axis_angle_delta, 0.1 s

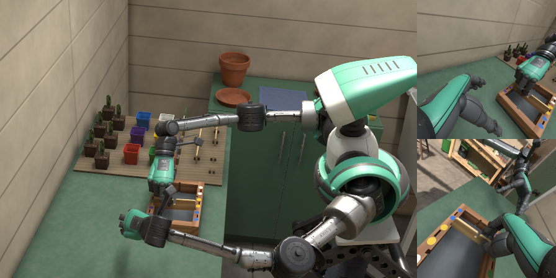R 602 89 935, -3 8 -100, 2 100 8, 1, tips 16 38 124, 24 54 125, 6 54 125, -10 43 56, -22 42 51. L 635 254 983, -25 -65 -72, -93 37 0, 96, tips 15 12 123, 21 -106 124, 4 -106 125, -13 -107 122, -28 -104 102. Base. Camera 495 1381 1964, 0 -85 -52, -100 -4 7

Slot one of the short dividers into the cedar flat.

right position: 0.0 0.0 -1.1; rotation: -0.20 -0.98 0.01 1.1; gripper: 0.0; thumb: 0.1 1.0 -0.3; index: -0.1 -0.4 -0.1; middle: -0.1 -0.6 -0.3; ring: 0.0 0.0 0.0; little: 0.0 0.0 0.0
left position: 0.0 0.0 0.0
